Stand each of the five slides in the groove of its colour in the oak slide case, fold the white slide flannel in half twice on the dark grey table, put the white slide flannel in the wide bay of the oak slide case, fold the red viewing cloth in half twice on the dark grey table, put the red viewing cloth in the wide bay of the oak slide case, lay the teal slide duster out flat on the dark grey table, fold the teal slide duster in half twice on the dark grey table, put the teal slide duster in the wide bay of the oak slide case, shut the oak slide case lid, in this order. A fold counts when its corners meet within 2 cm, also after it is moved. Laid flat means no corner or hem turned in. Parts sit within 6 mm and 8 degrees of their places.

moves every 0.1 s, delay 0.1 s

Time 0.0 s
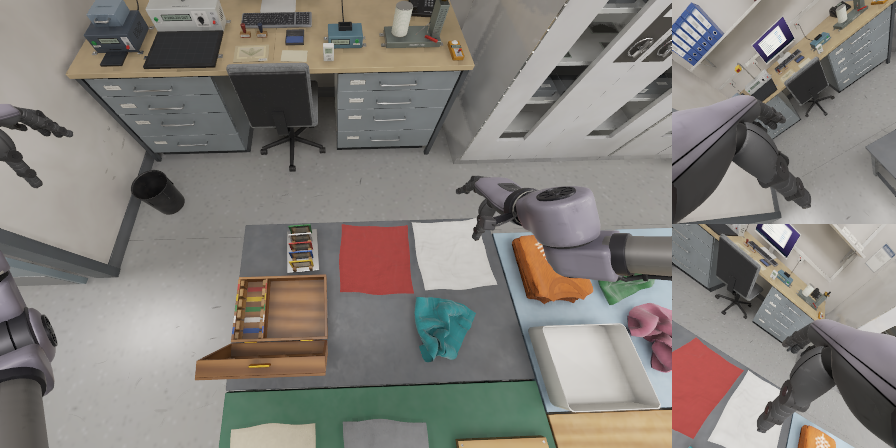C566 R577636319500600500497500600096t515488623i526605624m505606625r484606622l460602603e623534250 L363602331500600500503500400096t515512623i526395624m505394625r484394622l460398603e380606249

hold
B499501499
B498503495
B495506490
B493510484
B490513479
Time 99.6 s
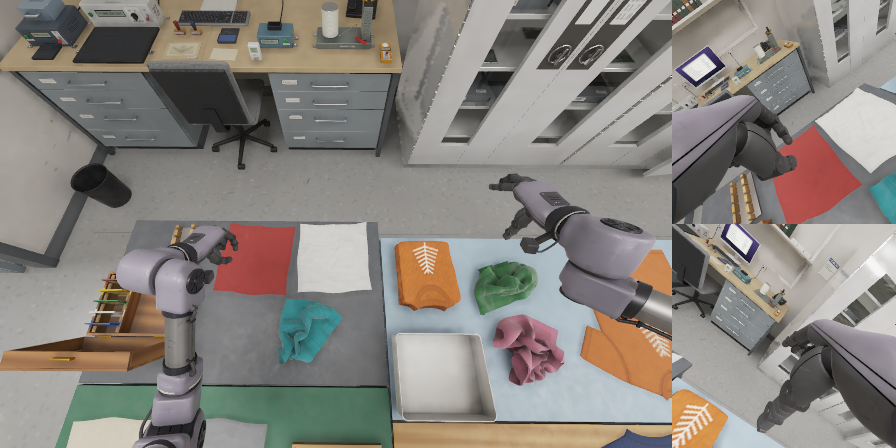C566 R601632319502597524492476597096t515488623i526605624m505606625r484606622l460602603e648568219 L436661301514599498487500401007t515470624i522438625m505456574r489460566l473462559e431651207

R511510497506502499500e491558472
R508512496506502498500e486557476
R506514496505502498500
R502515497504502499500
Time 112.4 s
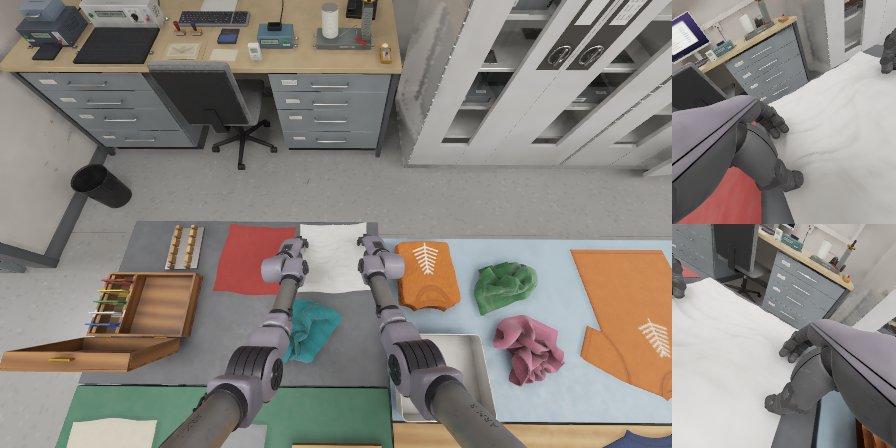C566 R529739328479598500490498600059t515509624i524584625m505583624r489540566l473538560e545645238 L473739325521598501499502400060t515491624i524416625m505416624r489460566l473462559e466645235

Rm500502502 Lm500499502
Rt500502500i500498500m500500501 Lt499497500i500502500m500501501
Rt500505500i500495500m500496501 Lt500494500i499506500m500504501
Rm500495500 Lm500505500
Rt500505500i500495500 Lt500495500i500505500
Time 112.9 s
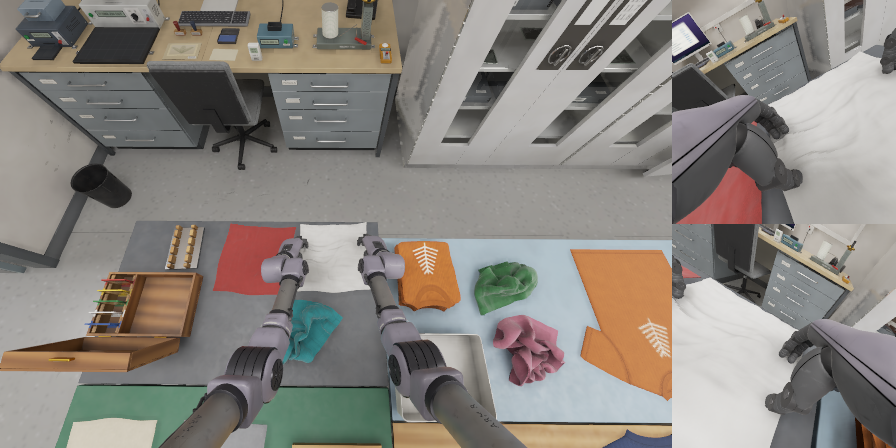C566 R530739328479598500490498599056t515511624i524582625m505583625r489540566l473538560e545645238 L473739325521598502499502400056t515488624i524419625m505417625r489460566l473462559e466645235

Rt500504500i500495500m500495500 Lt500496500i500505500m500505500
R500503496t500504500i500495500m500496501 Lt500496500i500505500
Rt500504500i500495500m500496501 Lt500496500i500504500m500504501
Rt500504500i500495500m500496501 Lt500496500i500504500m500504501
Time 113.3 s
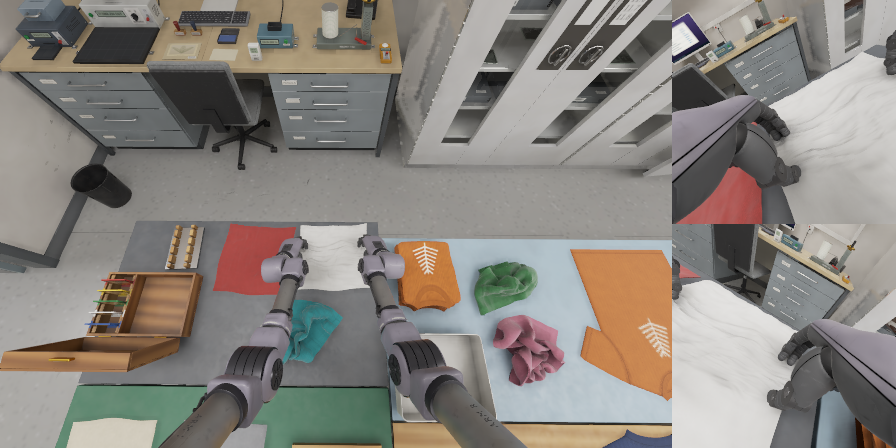C566 R530739328479598500490498599045t515516624i523575625m505578625r489540566l473538560e545645238 L473739325521598502499502400045t515483624i523425625m505420625r489460566l473462559e466645235

Rt500504500i500495500m500495500 Lt500496500i500504500
Rt500504500i500495500m500495500 Lt500496500i500504500m500505500
Rt500505500i499495500m500495500 Lt500496500i500504500m500505500
Rt500505500i499495500 Lt500496500i500504500m500505500
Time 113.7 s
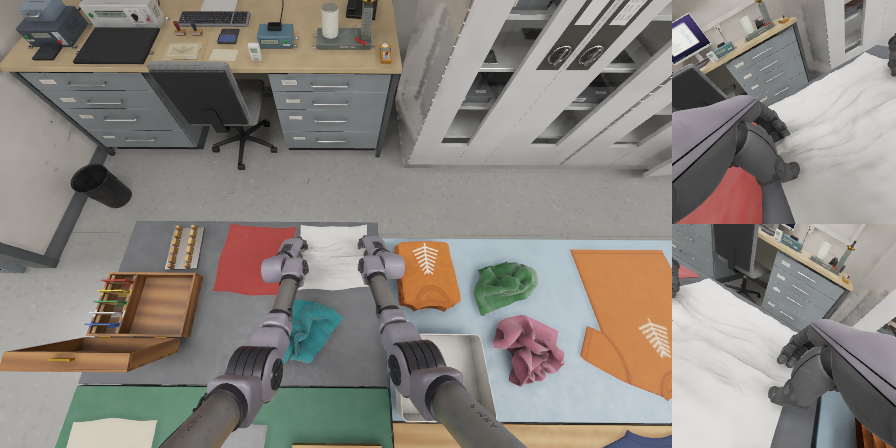C566 R530739328479598500490498599035t515521625i522569625m505573625r489540566l473538560e545645238 L473739325521598502499502400037t515479624i523430625m505422625r489460566l473462559e466645235

Rt500505500i499495500m500496501 Lt500496500i500504500m500504500
Rt500505500i499494500m500497501 Lt500496500i500504500m500504500
Rt500505500i499494500m500496501 Lt500496500i500504500m500504500
Rt500505500i499494500m500496501 Lt500496500i500504500m500504501
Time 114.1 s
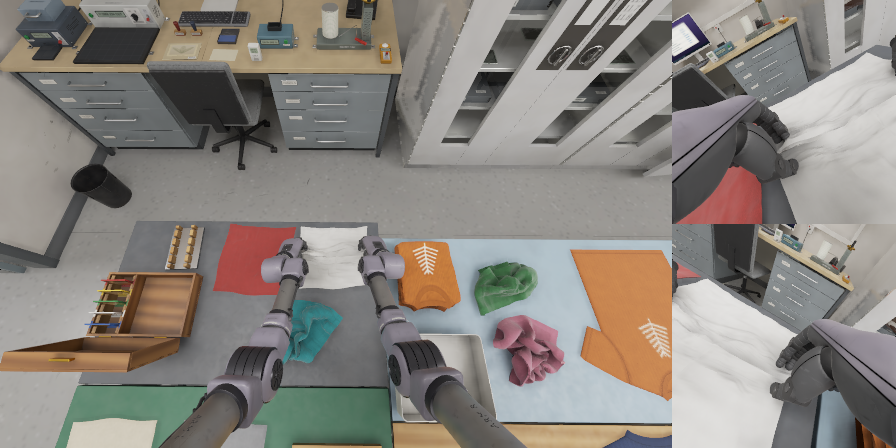C566 R530739328479598500490498599023t515527625i522562626m505568625r489540566l473538560e545645238 L473739325521598502499502400028t515474624i522435625m505427625r489460566l473462559e466645235

Rt500505500i499494500m500496501 Lt500496500i500504500m500504501
Rt500505500i499494500m500496501 Lt500496500i500504500m500504501
Rt500505500i499493500m500496501 Lt500496500i500504500m500504500
Rt500505500i499493499m500495500 Lt500496500i500504500m500504500
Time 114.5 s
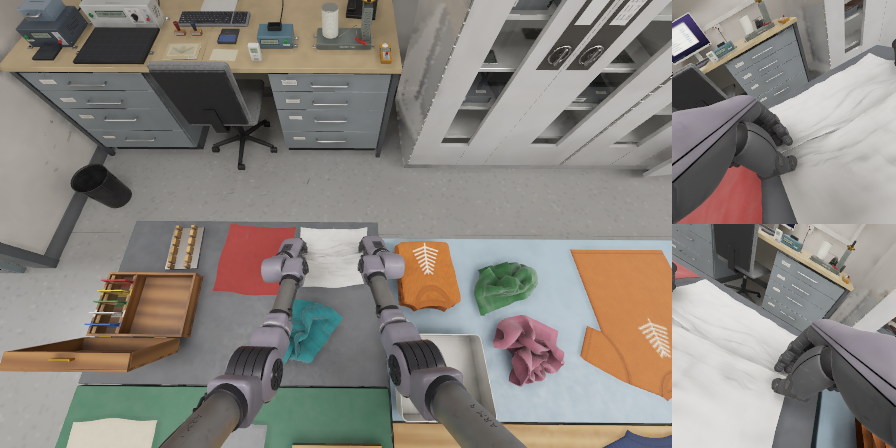C566 R529739328479598500490498599011t515533625i521555626m505563625r489540566l473538560e545645238 L473739325521598502499502400019t515469624i522440625m505431625r489460566l473462559e466645235

Rt500506499i499494498m500495500 Lt500496500i500505500m500504500
Rt500507499m500496500 Lt500496500i500505500
Rt500503499m500496500 Lt499496500i500505500m500503501
Rt501513496i499494498m500496498r500500499l500500499 Lt499495500i500505500m500503501
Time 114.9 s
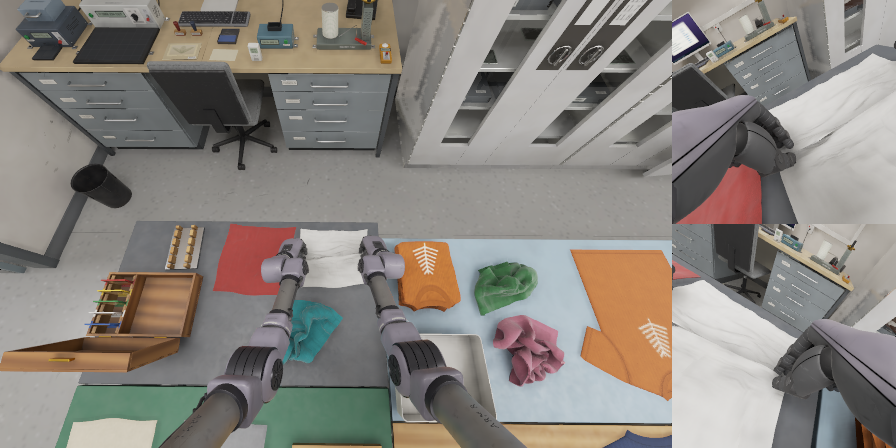C566 R529739328479598500490498599004t515535625i521550625m505558625r489540566l473538560e545645238 L473739325521598502499502400009t516465625i521446625m505436624r489460566l473462559e466645235

Rt503523491i499488496m500492496r500500497l500500497 Lt500495500i500505499m500503501
Rt504531486i499484493m500488494 Lt500495500i500505499m500503501
Rr500500497l500500498 Lt500494500m500503501
Rr500500497l500500498 Lt500493499m500504500
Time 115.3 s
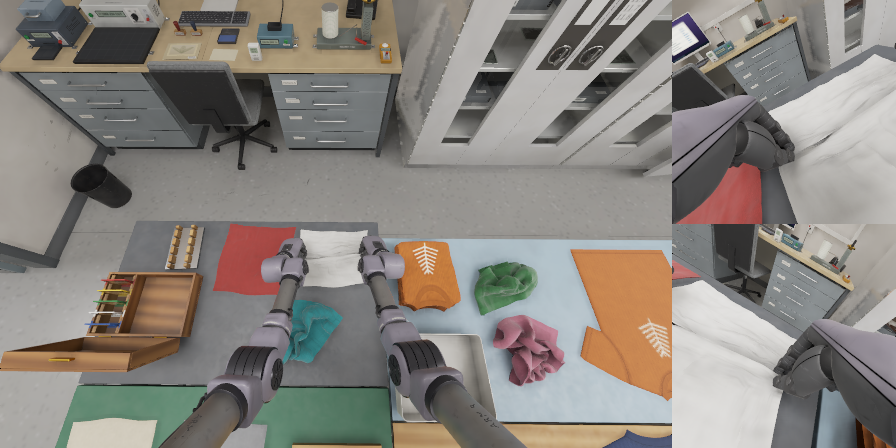C566 R529739328479598500490498600001t515537625i521550626m505556624r489540564l473538557e545645238 L473739325521598502499502400001t515461625i521450625m505439625r489460566l473462559e466645235

Ri499483493r500500497l500500498 L500504495t500493499m500504501
Rt504529487r500500497l500500498 Lm500504501
Rr500501497l500501498 Lm500504501
Rl500501498 Lt502489497i500505499m500502499
